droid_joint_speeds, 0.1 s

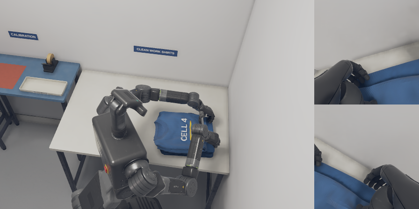R joints 43 3 -46 86 7 -91 77, 541 16 912, 4 30 -95, 89 -44 -10, 49, tips 15 15 124, 21 79 126, 4 79 125, -13 79 122, -27 81 109. L joints 58 30 -62 70 52 -56 27, 613 164 877, -7 -11 -99, -98 19 4, 47, tips 15 -14 124, 21 -76 125, 4 -77 125, -13 -75 121, -27 -77 110. Torso joints 350. Base. Camera -226 -778 2444, 30 58 -76, 91 -42 4

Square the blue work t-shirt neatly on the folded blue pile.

[-0.06, 0.00, -0.03, 0.11, -0.07, -0.03, 0.05, 0.50, 0.000, 0.000, 0.000, 0.000, 0.000, 0.000, 0.000, 0.000, 0.000, 0.000, 0.000, 0.000, 0.000, 0.000, 0.000, -0.02, 0.02, 0.00, 0.04, -0.01, -0.01, 0.02, 0.56, 0.006, -0.050, -0.004, 0.000, 0.023, -0.005, 0.000, 0.011, -0.005, 0.000, 0.024, 0.001, 0.000, 0.037, 0.000, 0.000, 0.000, 0.000, 0.00]
